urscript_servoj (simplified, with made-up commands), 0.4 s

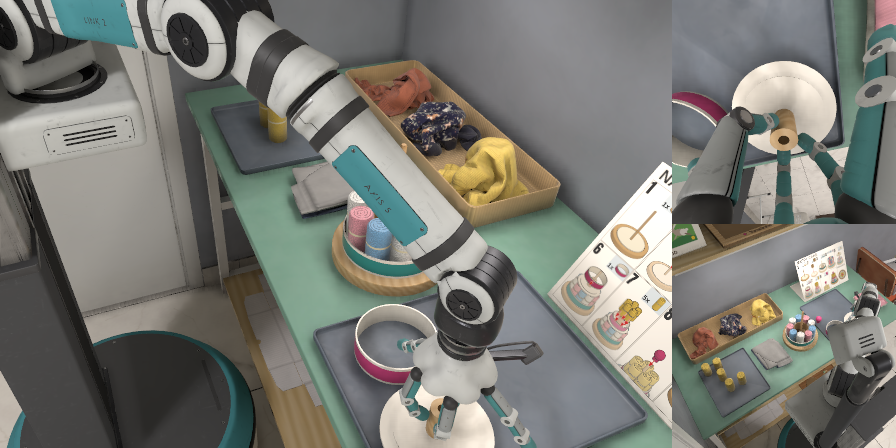R joints 58 73 53 0 55 105, 434 -592 859, 0 1 -100, -96 -29 0, 33, tips 0 -24 147, 113 -37 129, 15 20 147, -15 20 147, -108 -35 133. Torso joints 783. Base. Camera 91 -933 1574, 34 69 -65, 91 -42 3
servoj([1.0076, 1.2729, 0.9215, 0.0021, 0.9512, 1.8339])
rq_move(202)
set_thumb([0.000, -0.024, 0.147])
set_index([0.113, -0.037, 0.129])
set_middle([0.015, 0.020, 0.147])
set_ring([-0.015, 0.020, 0.147])
set_little([-0.108, -0.035, 0.133])
set_torso([0.783])
set_base([0.000, 0.000, 0.0000])

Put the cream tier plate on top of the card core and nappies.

servoj([1.0071, 1.2720, 0.9248, 0.0022, 0.9469, 1.8343])
rq_move(233)
set_thumb([0.000, -0.014, 0.142])
set_index([0.108, -0.035, 0.134])
set_middle([0.009, 0.012, 0.143])
set_ring([-0.010, 0.013, 0.143])
set_little([-0.108, -0.035, 0.132])
